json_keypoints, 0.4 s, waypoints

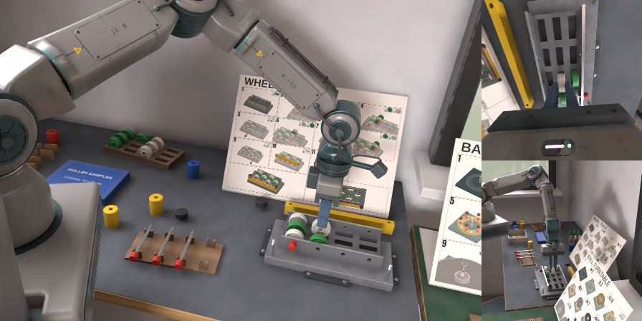R 181 -571 84, 0 -1 -100, -90 43 -1, 13. Base. Camera -526 -218 648, 85 -20 -50, -19 -98 7
{"arm": {"points": [181.0, -569.8, 203.7, 196.3, -577.9, 83.8, 166.3, -563.7, 83.6]}, "base": [0.0, 0.0, 0.000]}

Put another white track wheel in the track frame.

{"arm": {"points": [180.8, -570.2, 194.2, 192.9, -576.7, 74.2, 169.3, -565.6, 74.1]}}
